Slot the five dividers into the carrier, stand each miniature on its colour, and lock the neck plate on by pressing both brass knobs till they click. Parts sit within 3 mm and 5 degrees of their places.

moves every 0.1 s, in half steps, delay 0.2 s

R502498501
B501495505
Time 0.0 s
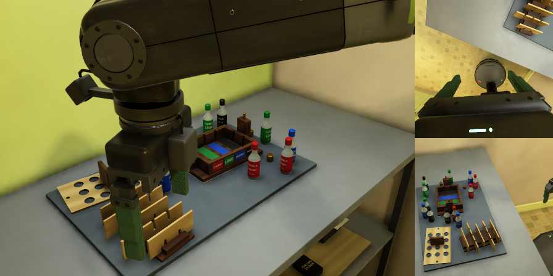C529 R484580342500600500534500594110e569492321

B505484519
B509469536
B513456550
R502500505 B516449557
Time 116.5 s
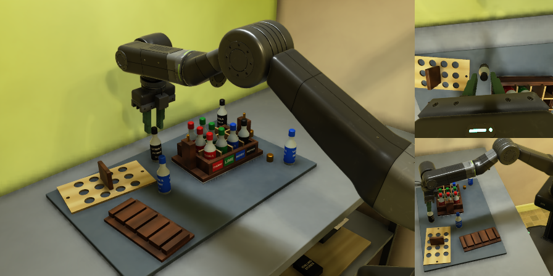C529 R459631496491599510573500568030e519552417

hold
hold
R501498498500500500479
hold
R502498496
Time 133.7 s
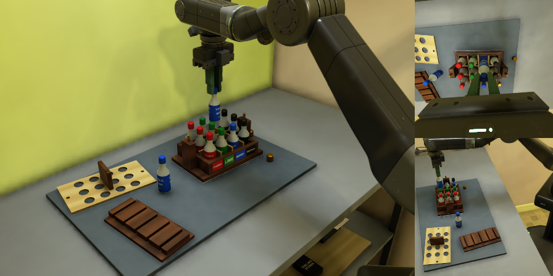C529 R502608508500600500573500569016e540537424

hold
hold
R501498498
hold
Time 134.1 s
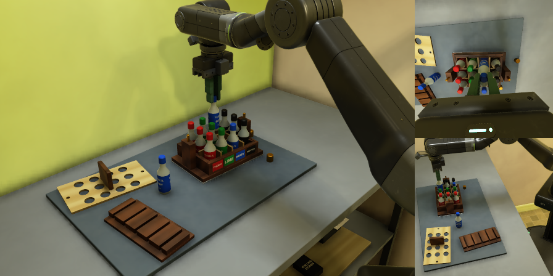C529 R502612508500600500573500569016e540537424

R502502496
R502518496
R501540498
R501560498
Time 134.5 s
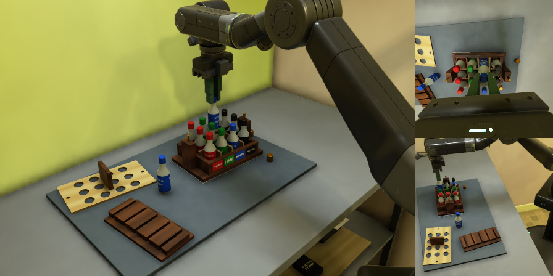C529 R501614508500600500573500569016e540538425

R503564499
R504542497
R502516496500500500511
hold
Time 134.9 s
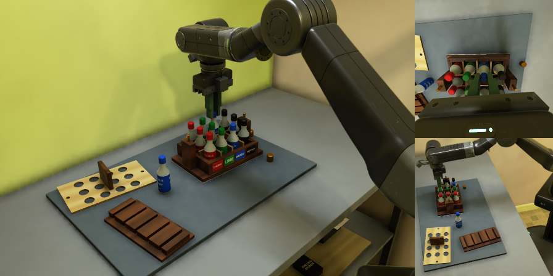C529 R501627508500600500573500569016e538542427

hold
hold
hold
R503498499
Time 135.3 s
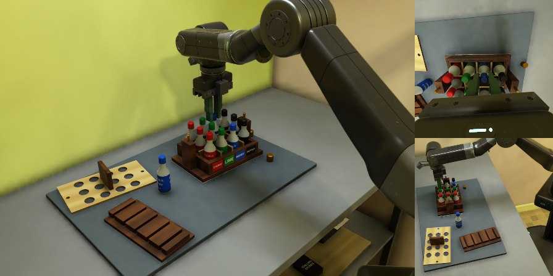C529 R501627508500600500573500569027e538542427

hold
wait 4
R504496497
hold
hold
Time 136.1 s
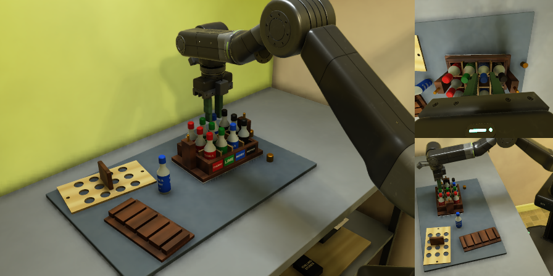C529 R501627508500600500573500569027e538542427

hold
R502478496502500501503
R499456493
R488442476
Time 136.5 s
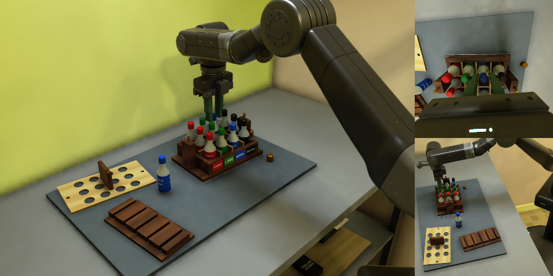C529 R502626508500600500573500569027e539541426

R474442455
R460460431
R448484414
R444504405
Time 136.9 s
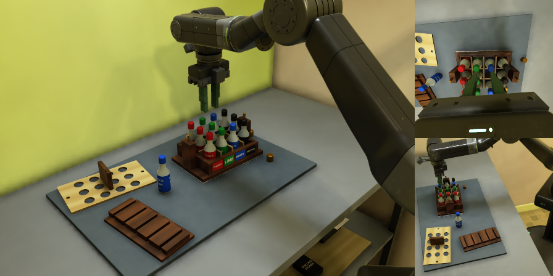C529 R496615499500600501573500569030e538533419

R444512405
R443518406
R443522406
R445524407
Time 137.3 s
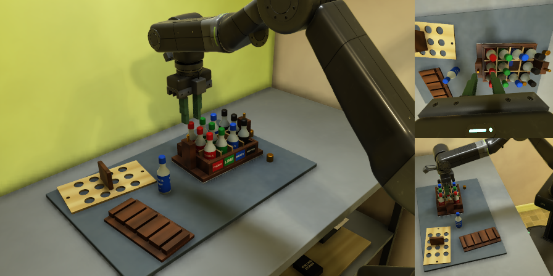C529 R483618479500600501573499568030e533526407

R448522411
R458518426
R469512443
R483506468
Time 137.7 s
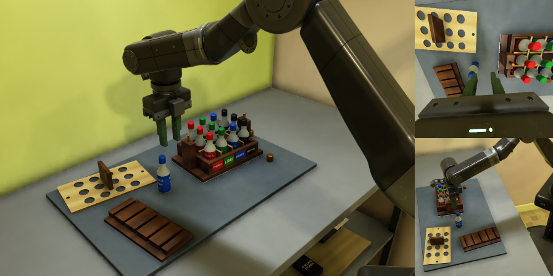C529 R472623461500600501573499568030e528524398

R494500486
R500498496
hold
hold
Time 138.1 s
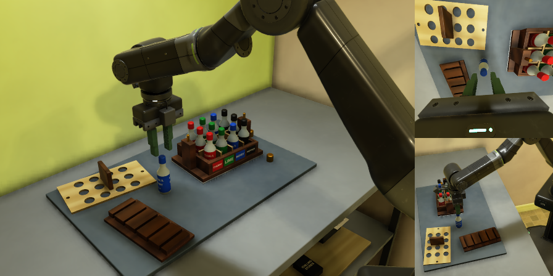C529 R469624457500600500573500569030e527524396

R501522498
R501544498
R501538498
R503516499
hold
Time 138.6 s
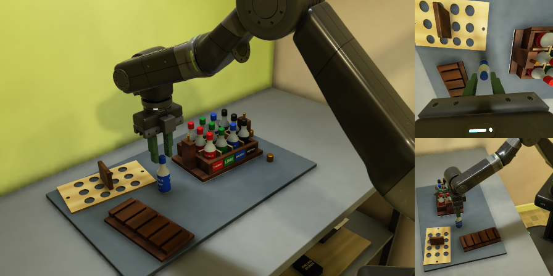C529 R469630457500600500573500569030e525526398

hold
R502498496500500500479
hold
hold
hold
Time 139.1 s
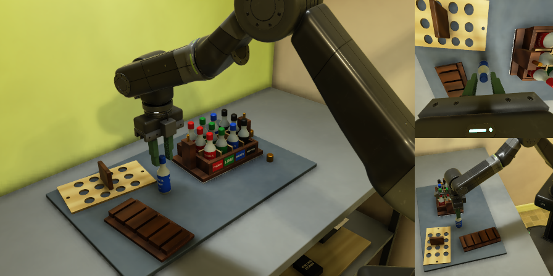C529 R469631457500600500573500569030e525527398

hold
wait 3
R501474498
R501450498
R501420498
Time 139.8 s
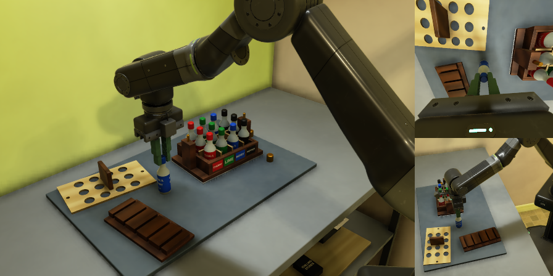C529 R469631457500600500573500569016e525527398

R503400499
R509390505
R518398514
R532428533
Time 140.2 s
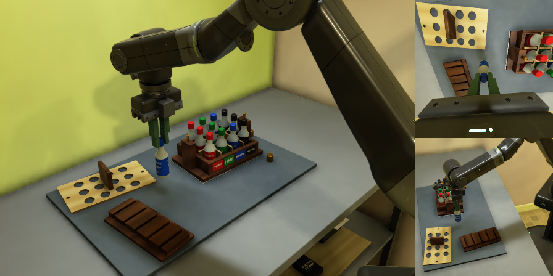C529 R469613457500600500573500569016e530519394

R550456551
R565476569
R574480578
R577482582
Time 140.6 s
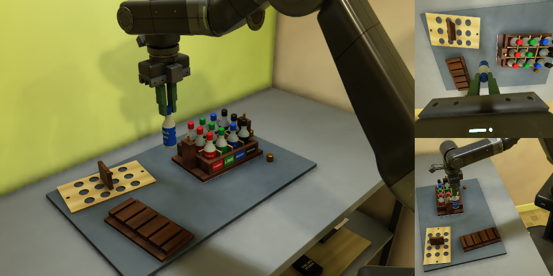C529 R476600464500600500573500569016e535517396

R577482582
R578484580
R576484579
R565490569
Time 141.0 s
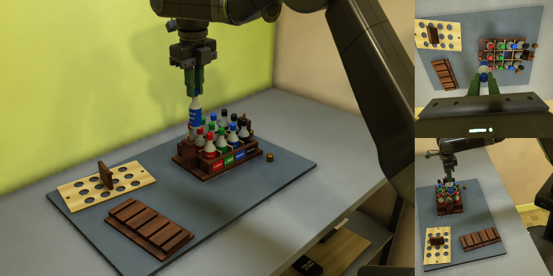C529 R494596484500600500573500569016e542519407

R553508553
R536542535
R520574518
R509578505
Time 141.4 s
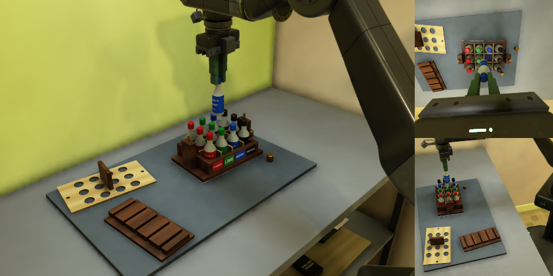C529 R507596498500600500573500569016e546524415

R503562499
R501536498
R502514496
hold
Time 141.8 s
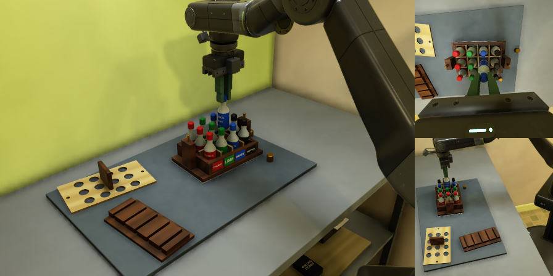C529 R508610500500600500573500569016e545526418

hold
hold
R501520498
R500544500
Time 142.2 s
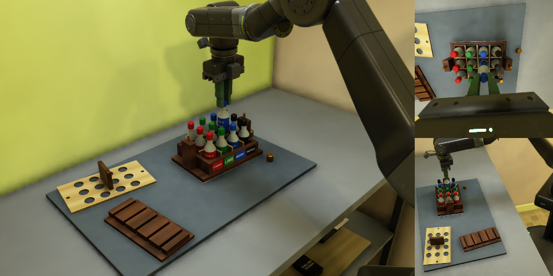C529 R508613499500600500573500569016e545527418

R500562500
R501564498
R502542496
R504516497500500500511
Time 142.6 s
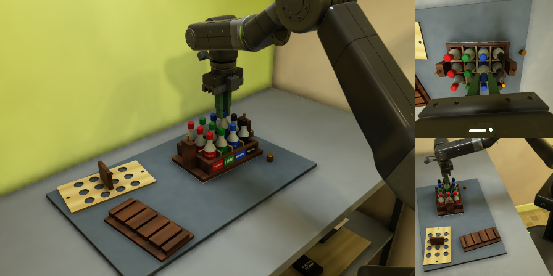C529 R508625500500600500573500569016e543531421

hold
hold
R501498498
hold
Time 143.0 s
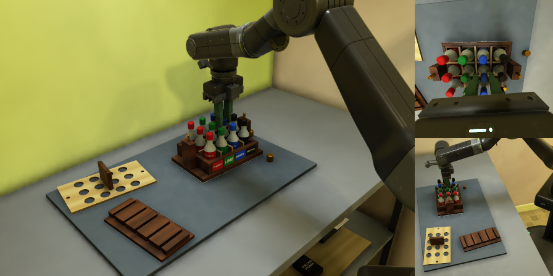C529 R508627500500600500573500568027e543532421

hold
R502476496500500500503
R497456494
R474446484503502504500
R447452472503504504500
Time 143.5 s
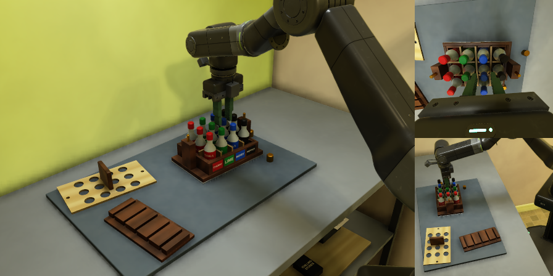C529 R508622499500600500573500568030e543530420

R421468460504504505500
R405488454506506506500
R399504451506506506500
R398514453506506506500
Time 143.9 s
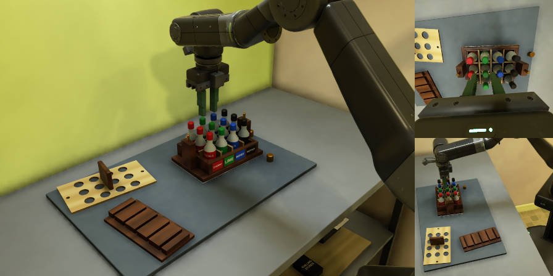C529 R492616492497600504575500566030e538528414

R400520454506506506500
R401520452506506506500
R403524453508508506500
R403526453508508506500
